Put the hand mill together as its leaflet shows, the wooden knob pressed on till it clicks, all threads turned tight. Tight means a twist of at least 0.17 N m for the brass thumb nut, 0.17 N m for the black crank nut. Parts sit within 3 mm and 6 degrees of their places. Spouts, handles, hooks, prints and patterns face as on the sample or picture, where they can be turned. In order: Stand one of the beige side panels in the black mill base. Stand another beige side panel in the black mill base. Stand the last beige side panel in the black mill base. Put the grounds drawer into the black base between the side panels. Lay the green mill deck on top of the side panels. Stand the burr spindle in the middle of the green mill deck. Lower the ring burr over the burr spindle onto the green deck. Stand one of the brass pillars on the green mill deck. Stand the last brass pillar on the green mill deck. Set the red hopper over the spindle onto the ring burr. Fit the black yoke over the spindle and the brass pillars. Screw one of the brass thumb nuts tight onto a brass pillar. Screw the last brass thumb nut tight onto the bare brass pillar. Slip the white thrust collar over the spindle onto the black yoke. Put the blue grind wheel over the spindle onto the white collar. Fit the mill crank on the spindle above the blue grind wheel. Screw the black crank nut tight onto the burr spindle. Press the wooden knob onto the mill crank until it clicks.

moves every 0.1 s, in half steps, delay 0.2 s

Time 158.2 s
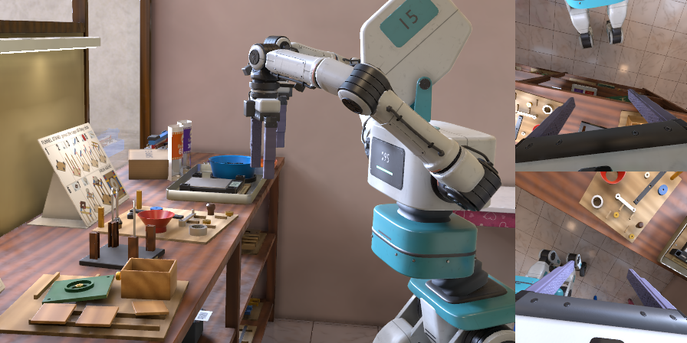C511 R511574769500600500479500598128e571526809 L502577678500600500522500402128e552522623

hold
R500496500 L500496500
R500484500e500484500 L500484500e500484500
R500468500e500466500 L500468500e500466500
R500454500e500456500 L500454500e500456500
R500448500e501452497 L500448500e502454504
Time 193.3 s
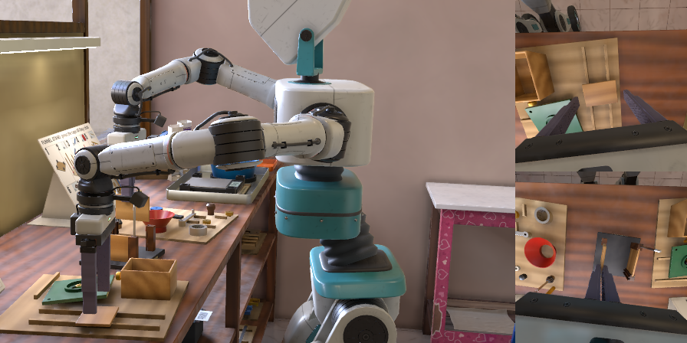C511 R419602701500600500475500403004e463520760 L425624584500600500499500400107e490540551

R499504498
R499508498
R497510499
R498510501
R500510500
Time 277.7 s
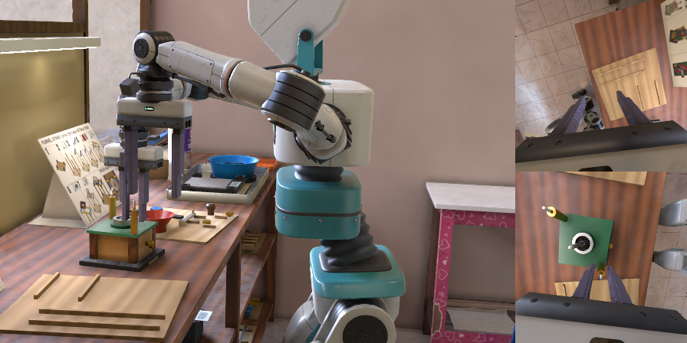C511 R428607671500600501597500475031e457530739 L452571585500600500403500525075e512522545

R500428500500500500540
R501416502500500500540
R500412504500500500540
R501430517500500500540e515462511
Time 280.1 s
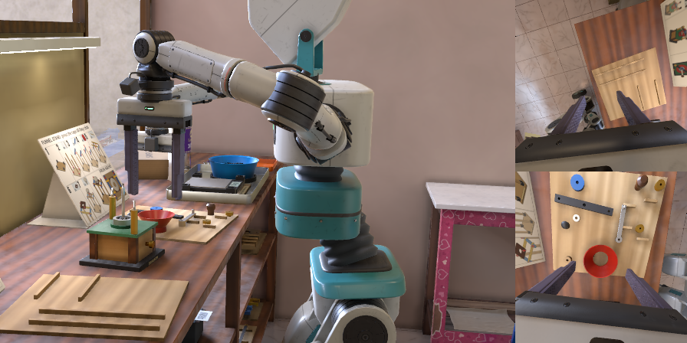C511 R430612750500600500595500470121e487535798 L452571585500600500403500525075e512522545

Re501506502
hold
hold
R498512501
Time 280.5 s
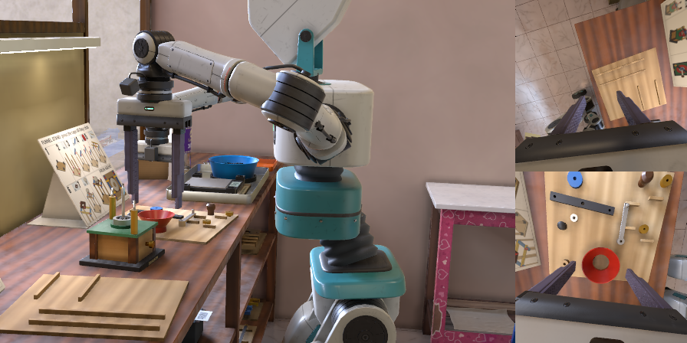C511 R430617750500600500595500470121e487537798 L452571585500600500403500525075e512522545

R497524499
R499530498
R500532500
R500528500
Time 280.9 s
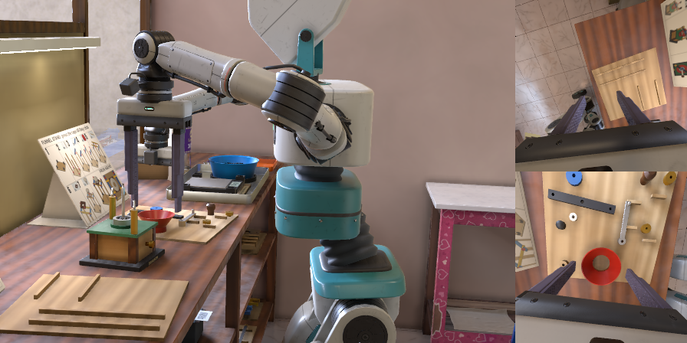C511 R430620750500600500595500470121e486538798 L452571585500600500403500525075e512522545

R500520500
R500510500
hold
hold
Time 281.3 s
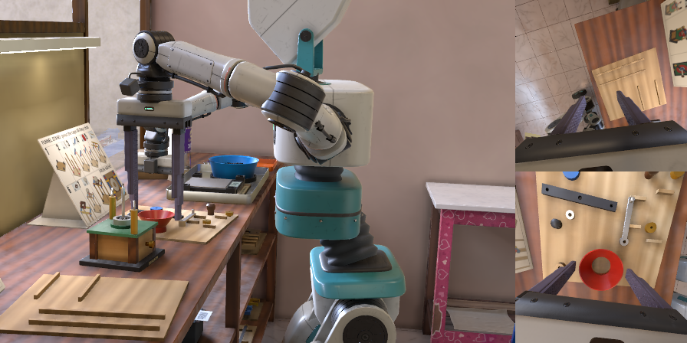C511 R430626750500600501595500470121e485540798 L452571585500600500403500525075e512522545

R500500500500500500496
hold
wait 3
R500500500500500500496
hold
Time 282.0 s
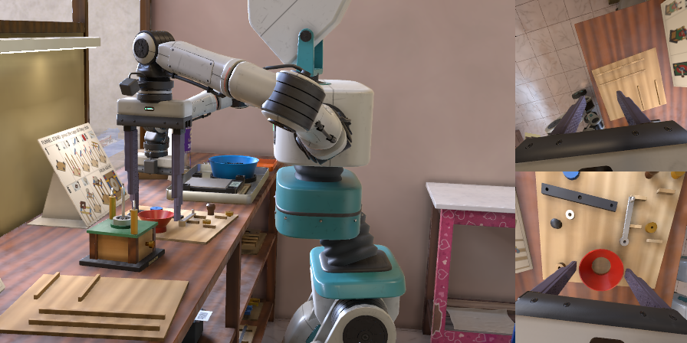C511 R430626750500600501595500470117e485540798 L452571585500600500403500525075e512522545

R500500500500500500496
hold
R500500500500500500496
hold
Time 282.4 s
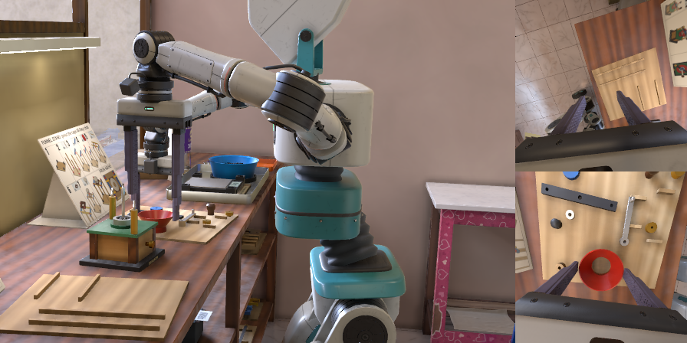C511 R430626750500600501595500470109e485540798 L452571585500600500403500525075e512522545

R500500500500500500496
hold
R500500500500500500496
hold
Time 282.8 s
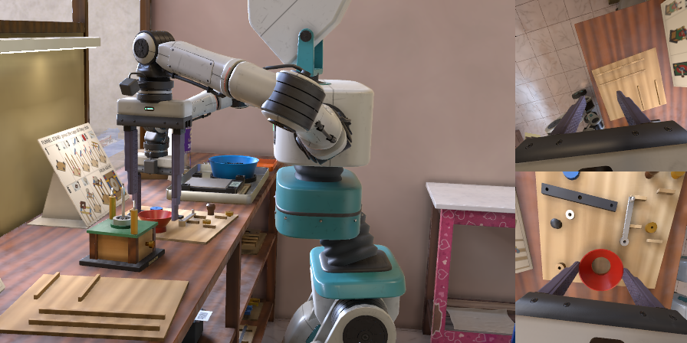C511 R430626750500600501595500470102e485540798 L452571585500600500403500525075e512522545

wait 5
R500484500
R499464498
R500438494
R498420486e500466496
R493416464500498500500e486460482
R488422440e472462469
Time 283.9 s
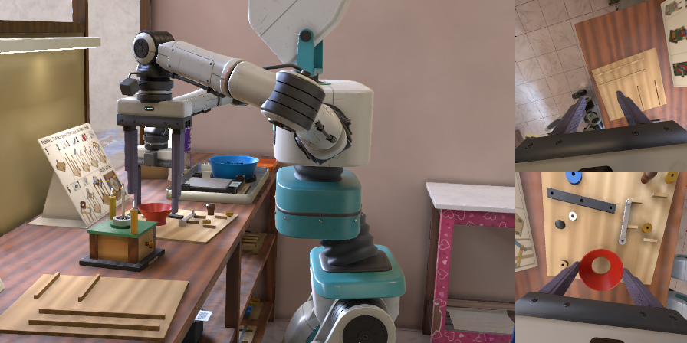C511 R430618750500600500595500470102e486538798 L452571585500600500403500525075e512522545

R487426427
R485426424499498498500
R485426424
R485428424500498500500
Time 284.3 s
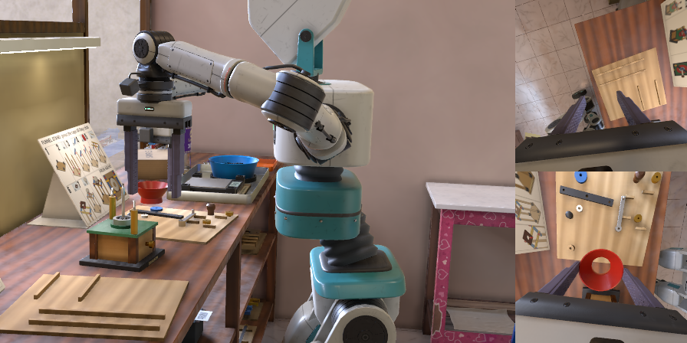C511 R428601738500600501596500471102e481530792 L452571585500600500403500525075e512522545

R485430424
R487430423
R487428423500498500500
R485428424e480458426
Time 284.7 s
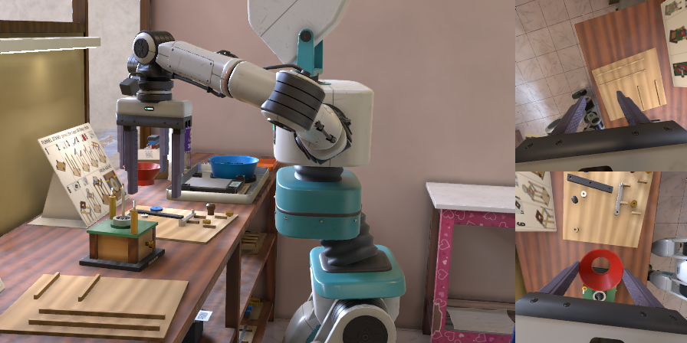C511 R425585721500600501596500472102e472522779 L452571585500600500403500525075e512522545

R485428424499498503500
R486430426499498503500
R487436427500498500500
R487450434500498500500
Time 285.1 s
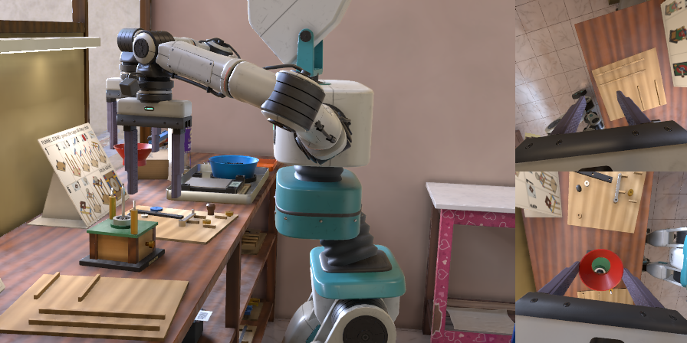C511 R422569705500600501596500473102e467513763 L452571585500600500403500525075e512522545

R489482448
R492514464
R494548481500498500500
R499568492
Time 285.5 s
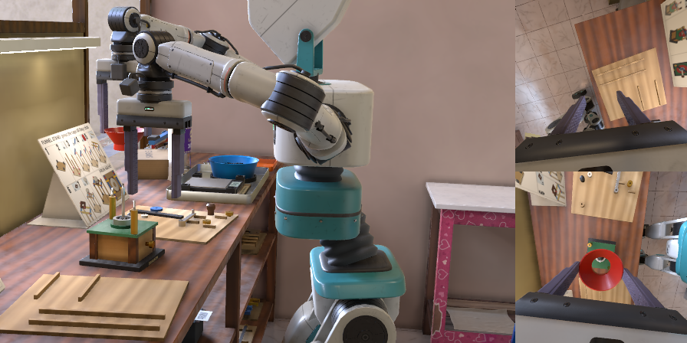C511 R419559690500600501597500474102e465509747 L452571585500600500403500525075e512522545

R499578498
R500578500498500501500
R500576500
R500576500
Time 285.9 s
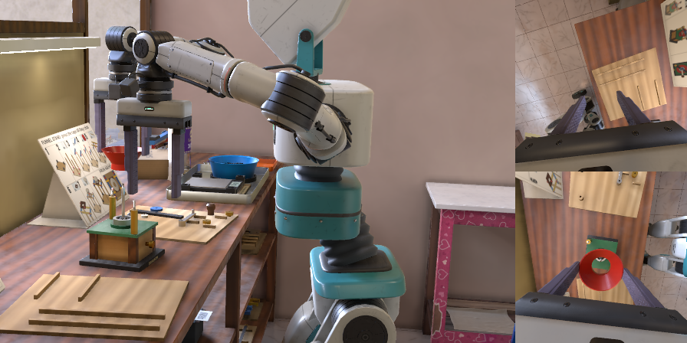C511 R419572688500600501597500475102e463515747 L452571585500600500403500525075e512522545

R501576502e490530508
R500572500e493524505
R500556500
R500538500
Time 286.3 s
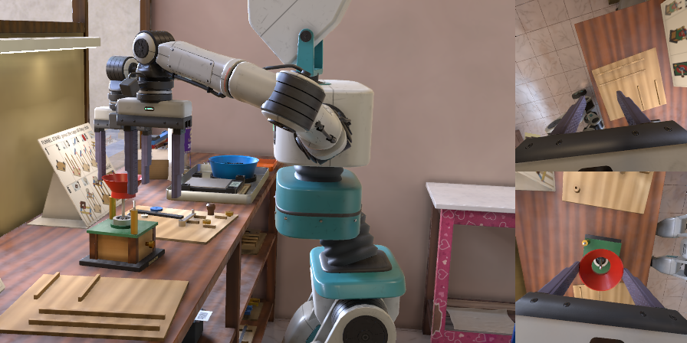C511 R419589688500600500597500475102e460522750 L452571585500600500403500525075e512522545

R500518500
hold
hold
R500500500
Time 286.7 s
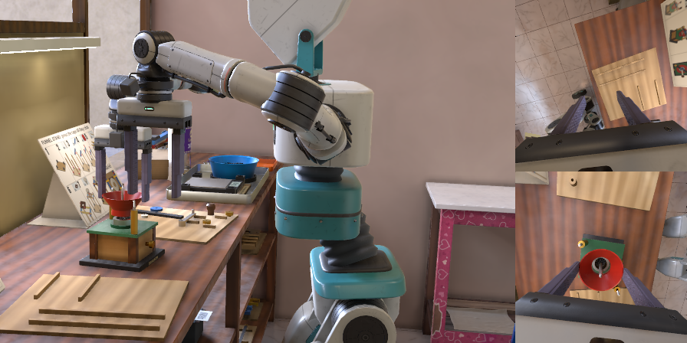C511 R419598688500600500597500475102e459526750 L452571585500600500403500525075e512522545

R500504500
R500508500
R500510500
R500510500
R500510500
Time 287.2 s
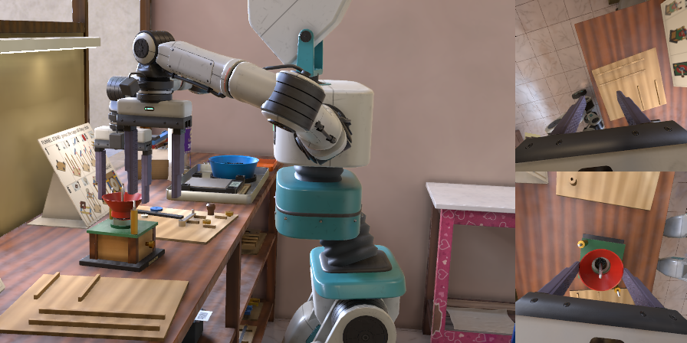C511 R419599688500600500597500475102e459526750 L452571585500600500403500525075e512522545

R500510500
R500510500
R500510500
R500510500
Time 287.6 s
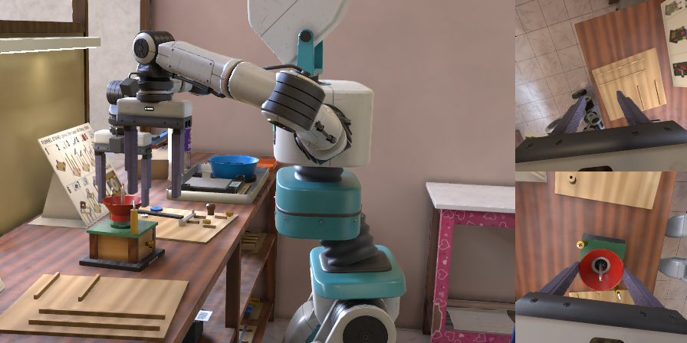C511 R419602688500600500597500475102e459527750 L452571585500600500403500525075e512522545

R500508500
hold
hold
R500500500500500500515
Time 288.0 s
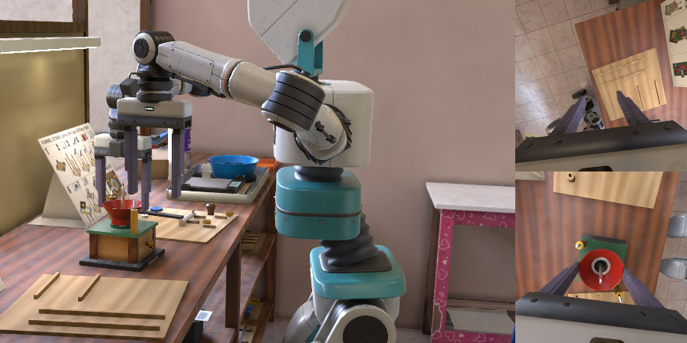C511 R419604688500600500597500475102e459529750 L452571585500600500403500525075e512522545

hold
hold
hold
hold
hold
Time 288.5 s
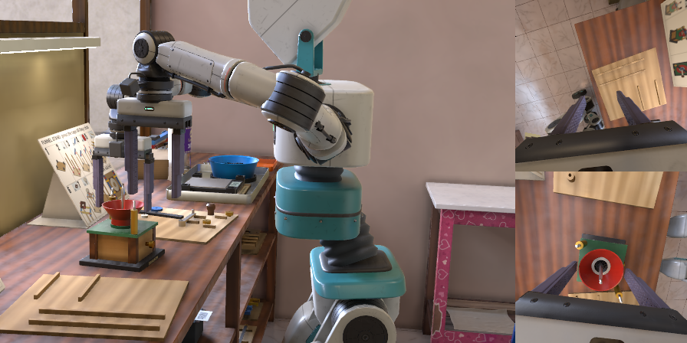C511 R419604688500600500597500475117e459529750 L452571585500600500403500525075e512522545

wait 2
R500484500
R500464500
R500440500
R500424500500500500460
R500418500500496500460
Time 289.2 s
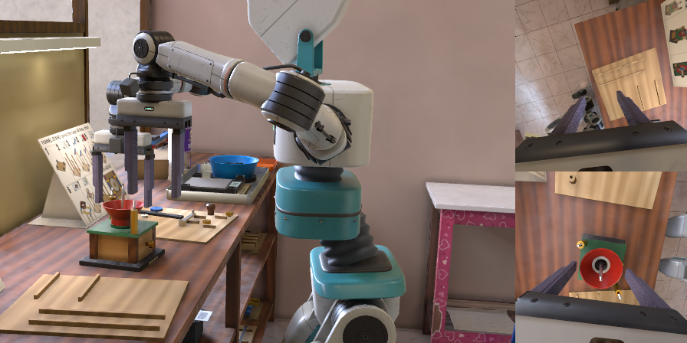C511 R419602688500600500597500475117e459527750 L452571585500600500403500525075e512522545

R502426506500492500460
R501454519500488500500
R503484538502484499460
R504508561502476499460
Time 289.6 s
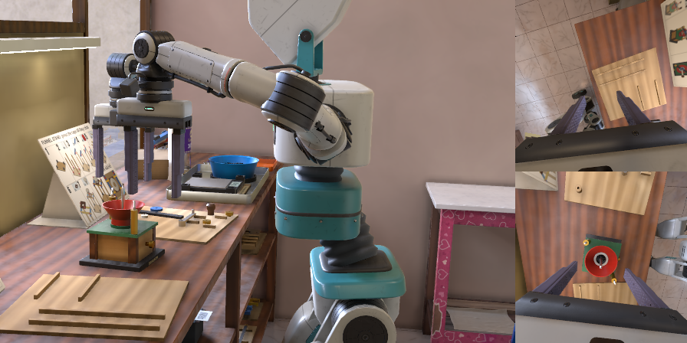C511 R419584688500600500598500478102e461520750 L452571585500600500403500525075e512522545

R508522581500470500477
R509530594499466498500
R509532598499462498500e530518583
R509534600500462500500
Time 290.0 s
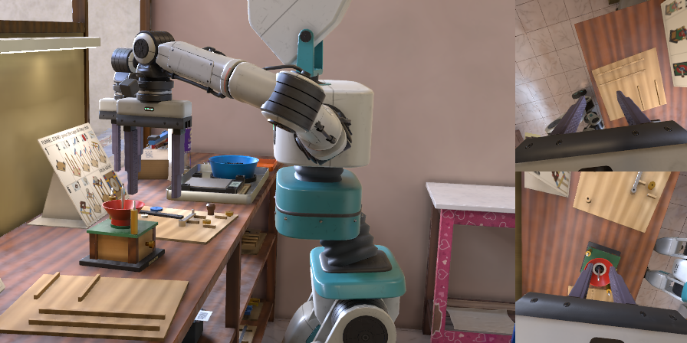C511 R420584700500600500600500495039e464521761 L452571585500600500403500525075e512522545

R509532600500464500500
R509532600502464499500
R509532600502462499500
R509534600502462499500
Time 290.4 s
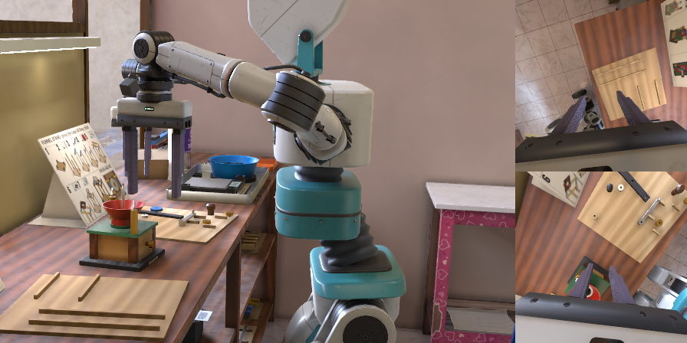C511 R422591722500600499597501523039e471526779 L452571585500600500403500525075e512522545

R509532600500462500500
R509532600500462500500
R509532600502462499500e546516542
R509532600502462499500
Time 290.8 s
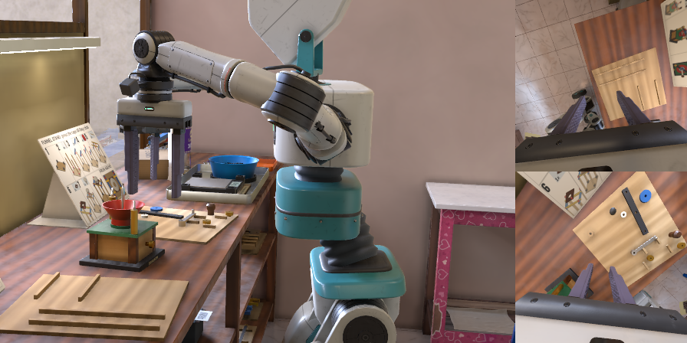C511 R424598744500600500587501550039e481532793 L452571585500600500403500525075e512522545

R509532600502464499500
R509534600500464500500
R509534598500462500500
R509536594502462499500
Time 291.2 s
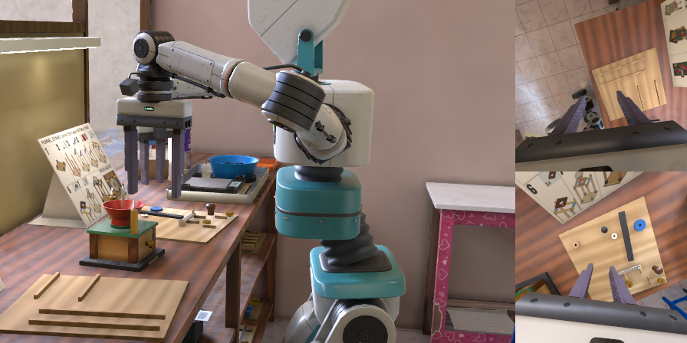C511 R426605767500600500569500572039e492537802 L452571585500600500403500525075e512522545

R507542584502466499500
R506556560501474502500
R504564535501480502500
R502554514502488499500
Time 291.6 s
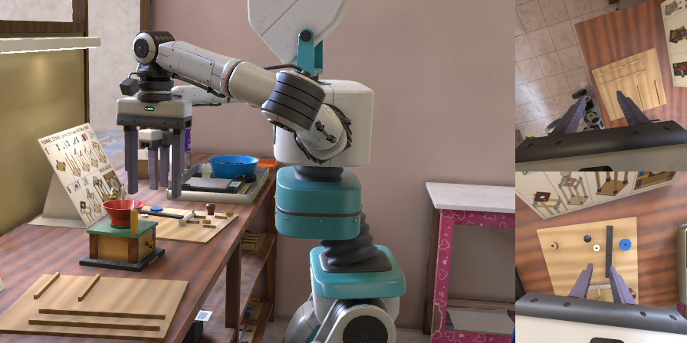C511 R428613787500600499547500588039e500541807 L452571585500600500403500525075e512522545

R499538503502494499500e494502496
R497520499
hold
hold
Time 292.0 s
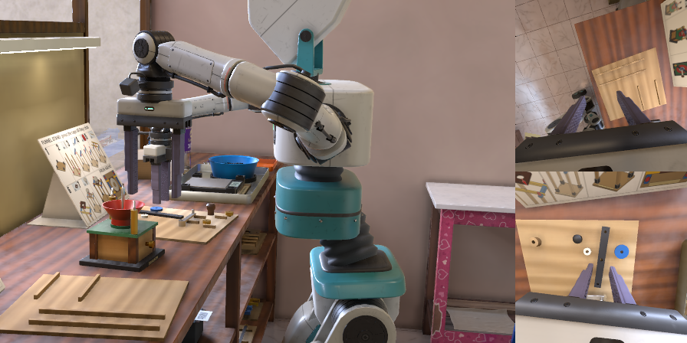C511 R428625792501600500538500593039e500544807 L452571585500600500403500525075e512522545

hold
R502510499
R502522499
R500530500
R497532499
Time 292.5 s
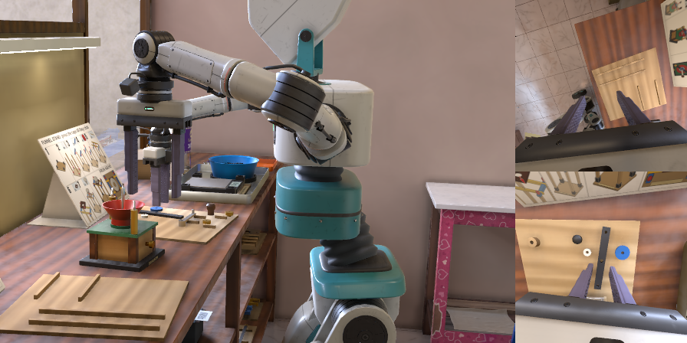C511 R428627791500600500538500593039e500544807 L452571585500600500403500525075e512522545

R499528498
R500520500
R500510500
R498504501
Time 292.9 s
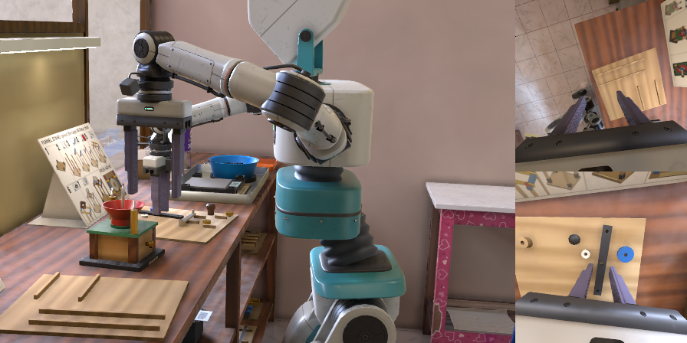C511 R428633791500600500538500593039e499546807 L452571585500600500403500525075e512522545

hold
R500500500500498500469
hold
hold
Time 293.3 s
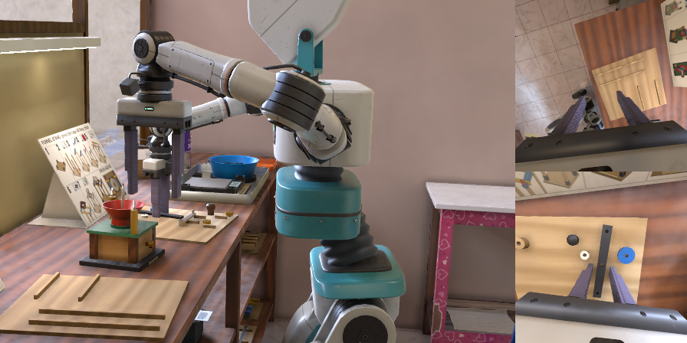C511 R428635791500600500538500593039e498546806 L452571585500600500403500525075e512522545

hold
hold
hold
hold
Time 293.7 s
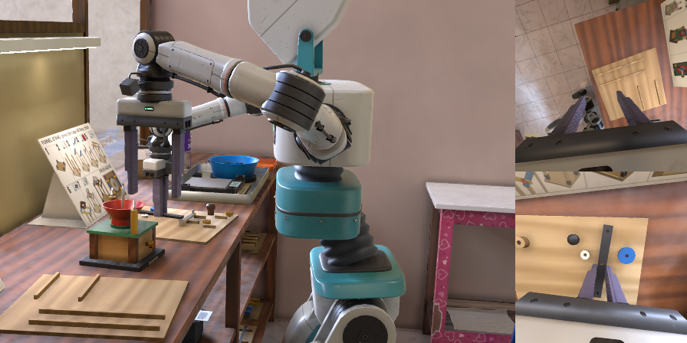C511 R428635791500600500537500593020e498546806 L452571585500600500403500525075e512522545

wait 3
R500484500500502500500
R500466500
R498442494498504501500
R500430485500506500500
R497434462500508500500
R495446437500512500500
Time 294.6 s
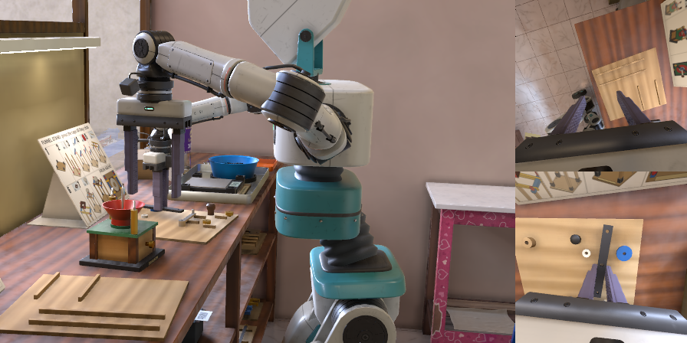C511 R428630791500600500538500593020e500545807 L452571585500600500403500525075e512522545

R493456416500514500500e474476485
R493460405500514500500e465476480
R494460403500516500500
R495460405500516500500
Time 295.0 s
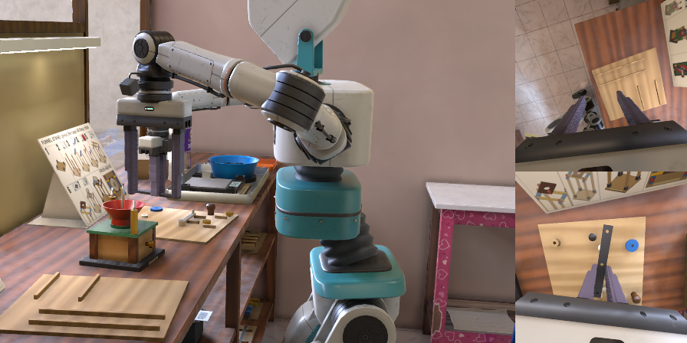C511 R427616778500600500546500589020e497540805 L452571585500600500403500525075e512522545

R493460405498516501500
R492458404497516499500
R492460404499516498500
R492460404500516500500e451472451
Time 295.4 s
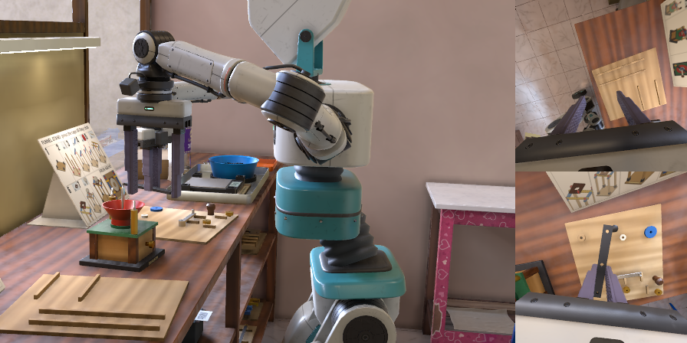C511 R426607757500600500557500582020e488536799 L452571585500600500403500525075e512522545

R494460403500514500500e454470448
R494460403498514501500e458472446
R492460404498516501500
R492460404500516500500
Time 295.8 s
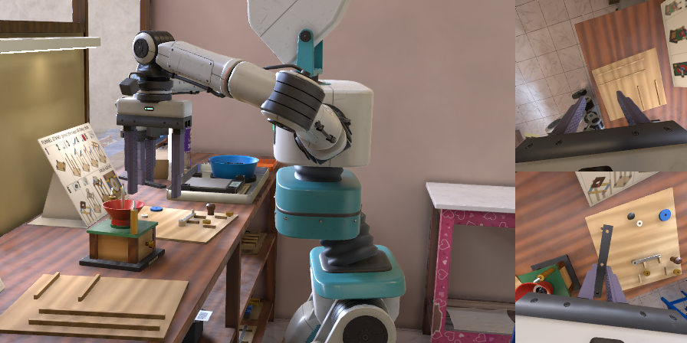C511 R424598736500600501566499575020e477531789 L452571585500600500403500525075e512522545

R492460404500516500500
R493460405499516503500
R493460405499516503500
R493460405500516500500
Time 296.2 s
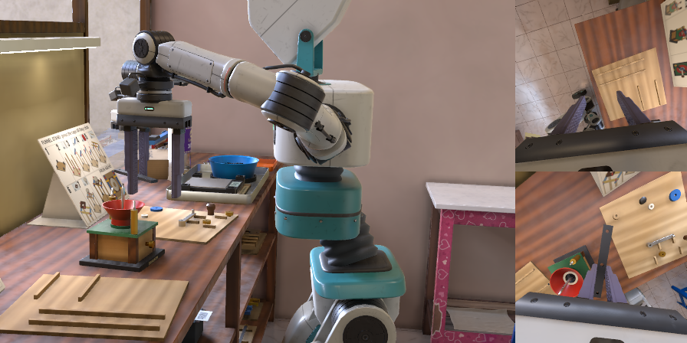C511 R423590715501600500575499566020e468525774 L452571585500600500403500525075e512522545

R493464410500514500500
R494472418498512501500e487478427
R496494439498510501500
R496518460501510502500
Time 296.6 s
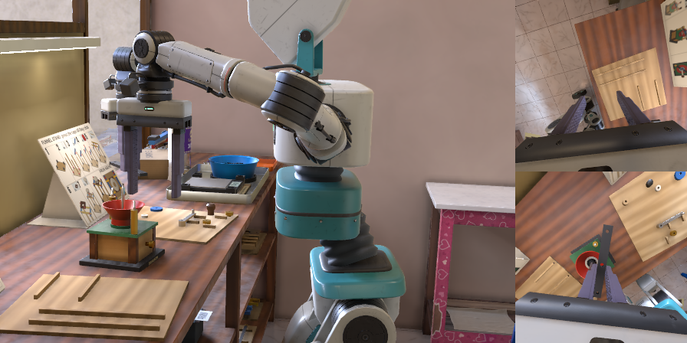C511 R421581694501600501582499557020e462521756 L452571585500600500403500525075e512522545

R499532481
R500530494498502501500
R500516500
R501504502500500500500
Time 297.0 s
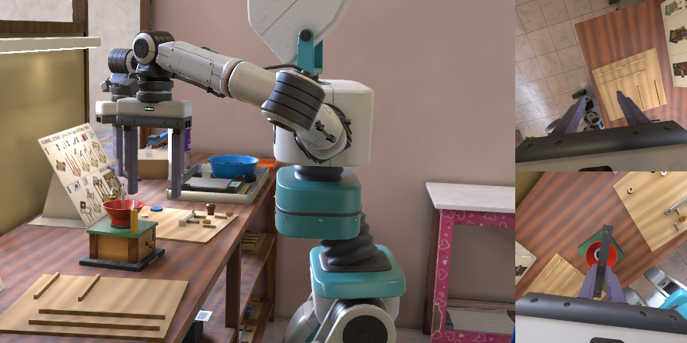C511 R421584685500600501586499551020e460521748 L452571585500600500403500525075e512522545

hold
hold
hold
R498504501
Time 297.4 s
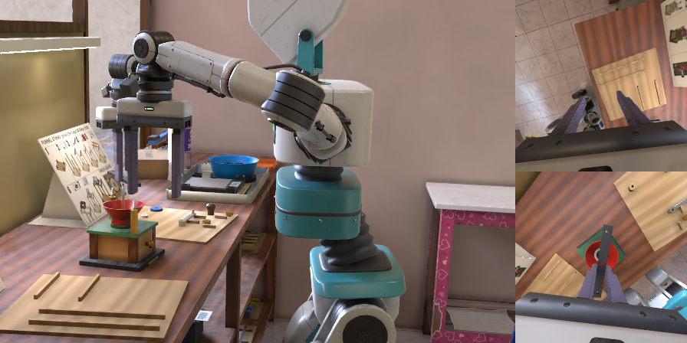C511 R421586684500600500586500551020e460522748 L452571585500600500403500525075e512522545

R498508501
R500510500
R500510500
R500510500
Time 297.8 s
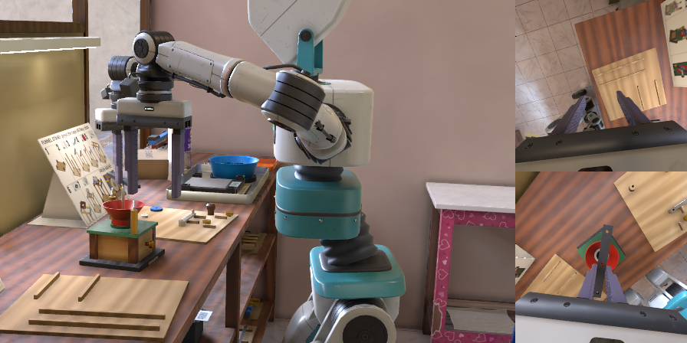C511 R420587685500600500586500551020e460522748 L452571585500600500403500525075e512522545

R500510500
R500508500
R500508500
R500510500
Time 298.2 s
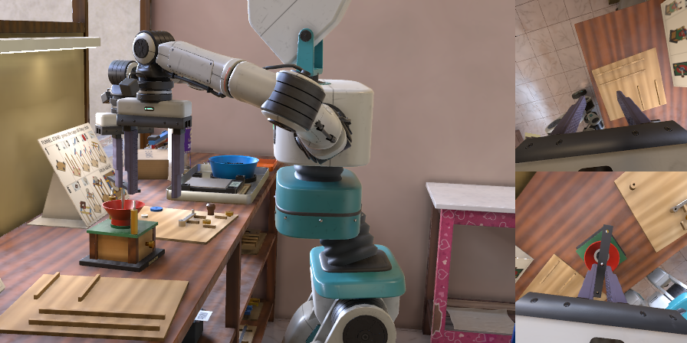C511 R420590685500600500586500551020e460523748 L452571585500600500403500525075e512522545

R500510500
R500510500
R500510500
R500510500
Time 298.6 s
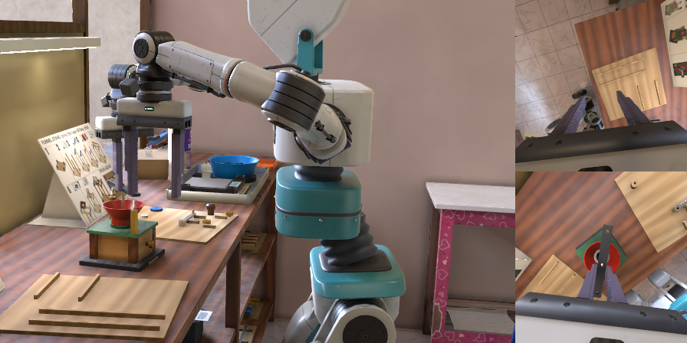C511 R420592685500600500586500551020e459525749 L452571585500600500403500525075e512522545

R500510500
R500510500
R500510500
R500510500
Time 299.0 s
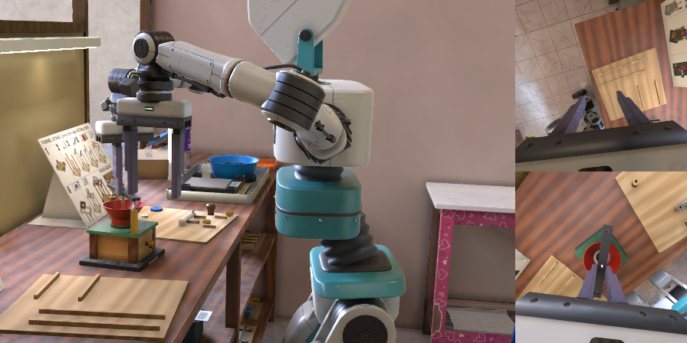C511 R420595684500600500586500551020e459526749 L452571585500600500403500525075e512522545

R500510500
R500510500
R500510500
R500510500
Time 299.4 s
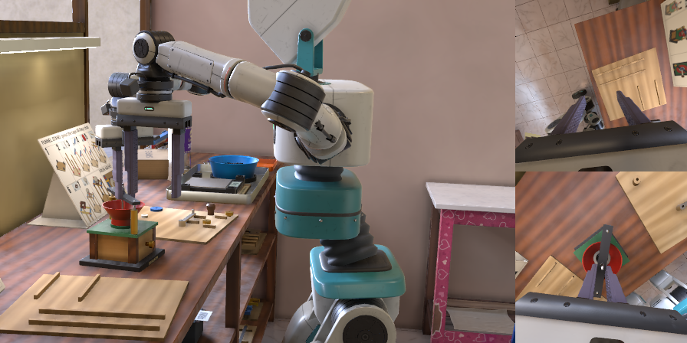C511 R420597684500600500586500551020e459527749 L452571585500600500403500525075e512522545

R500510500
R500508500
R499506498
R501504497
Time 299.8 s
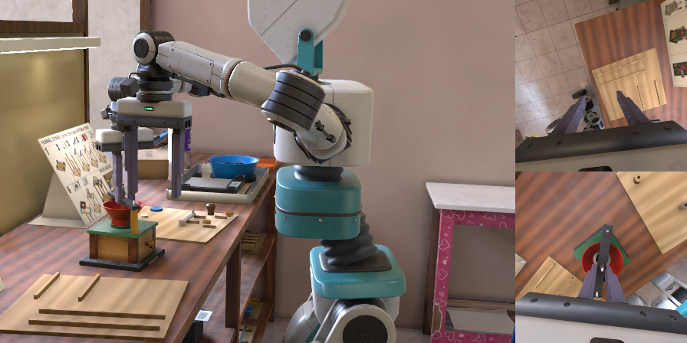C511 R420600684500600500586500551020e459528749 L452571585500600500403500525075e512522545

hold
hold
hold
hold
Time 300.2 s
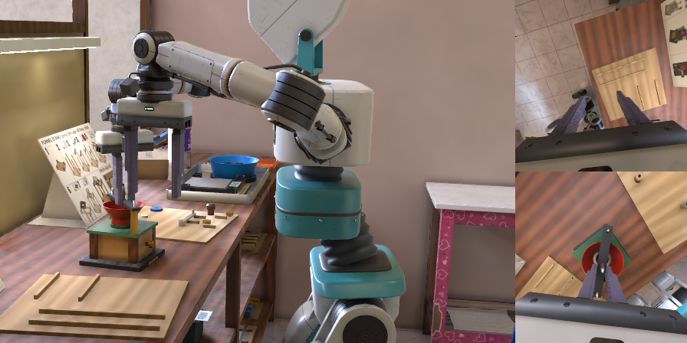C511 R420600684500600500586500551020e458529749 L452571585500600500403500525075e512522545

R500500500500500500515
hold
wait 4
R500484500
R500464500
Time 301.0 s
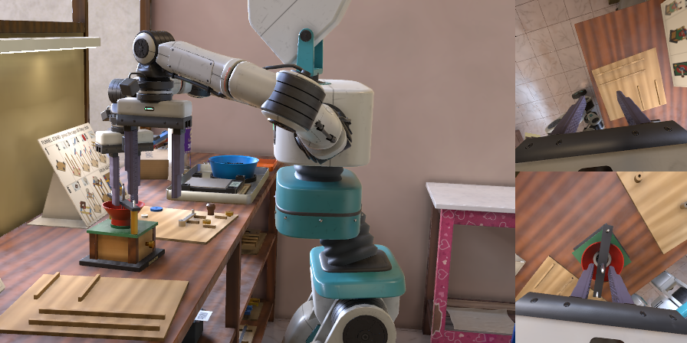C511 R420600684500600500586500551035e458529749 L452571585500600500403500525075e512522545

R500440500
R500426500500500500508
R502428506
R506444515
